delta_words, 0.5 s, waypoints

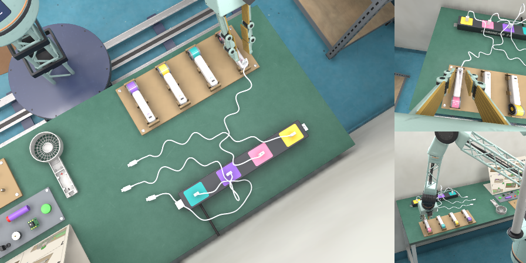R 136 936 438, 24 88 -40, -85 -1 -53, 34. Base. Camera 1024, 1 98 20, 100 -1 0

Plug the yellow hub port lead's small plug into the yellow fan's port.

R left 50 up 44 near 25 tipaway 8 ccw 7 tipleft 3 B500500500
